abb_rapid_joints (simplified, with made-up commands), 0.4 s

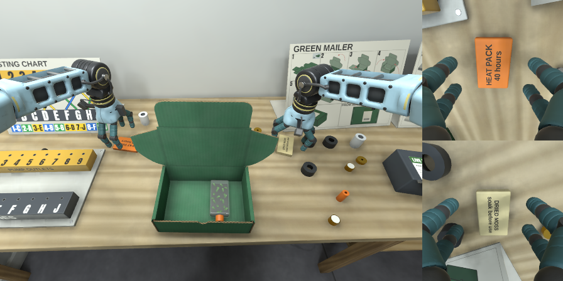R joints 101 34 -123 68 -70 69 137, 577 -255 60, 0 0 -100, 33 95 0, 75, tips 19 -46 131, 19 46 131, -19 46 131, -19 -46 131. L joints 95 34 -116 55 -72 73 8, 603 302 62, 0 0 -100, 99 -16 0, 79, tips 19 48 131, 19 -47 131, -19 -48 131, -19 47 131. Torso joints 712. Base. Head 0 48. Camera 132 0 560, 66 0 -75, 0 -100 0
T_ROB_R: MoveAbsJ [101.2,33.5,-123.4,68.5,-70.3,69.1,137.5], v10, fine, tool0;
T_ROB_R: g_MoveTo 75.2;
T_ROB_R: Set_thumb [18.6,-45.7,130.8];
T_ROB_R: Set_index [18.6,45.8,131.2];
T_ROB_R: Set_middle [-18.6,45.6,131.2];
T_ROB_R: Set_ring [-18.6,-46.0,131.1];
T_ROB_L: MoveAbsJ [95.4,33.8,-116.5,55.4,-72.3,73.3,8.5], v10, fine, tool0;
T_ROB_L: g_MoveTo 78.9;
T_ROB_L: Set_thumb [18.6,47.6,131.3];
T_ROB_L: Set_index [18.6,-47.5,131.3];
T_ROB_L: Set_middle [-18.6,-47.7,131.4];
T_ROB_L: Set_ring [-18.6,47.3,131.4];
Set_torso [712.4];
Set_base [0.0,0.0,0.0];
Set_head [0.0,48.4];

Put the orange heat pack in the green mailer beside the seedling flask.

T_ROB_R: MoveAbsJ [94.6,30.2,-123.2,60.8,-70.4,65.5,134.2], v150, fine, tool0;
T_ROB_R: g_MoveTo 75.3;
T_ROB_R: Set_thumb [18.6,-45.8,130.8];
T_ROB_R: Set_middle [-18.6,46.5,131.1];
T_ROB_R: Set_ring [-18.6,-46.3,131.1];
T_ROB_L: MoveAbsJ [90.3,31.4,-116.5,52.5,-72.9,69.1,8.5], v150, fine, tool0;
T_ROB_L: g_MoveTo 79.1;
T_ROB_L: Set_thumb [18.6,48.0,131.0];
T_ROB_L: Set_middle [-18.6,-47.7,131.3];
T_ROB_L: Set_ring [-18.6,47.1,131.3];
Set_head [0.0,48.3];
